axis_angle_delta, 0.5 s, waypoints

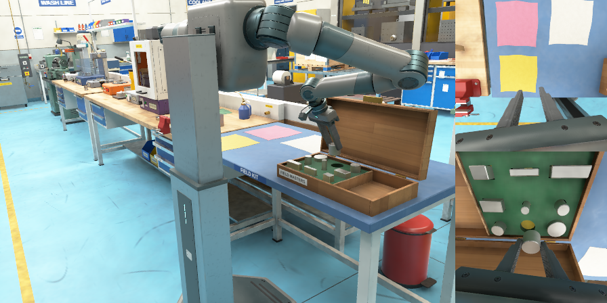R 411 -171 126, 43 -6 -90, 14 99 0, 46. L 360 439 368, 0 0 -100, 15 -99 0, 41. Base. Camera -699 -1171 566, 50 81 -30, 84 -53 -5

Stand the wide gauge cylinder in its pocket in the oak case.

right position: 0.0 -1.5 -3.1; rotation: -0.86 -0.43 -0.27 0.4; gripper: 3.6
left position: 0.0 0.1 0.0
base: 0.0 0.0 0.0
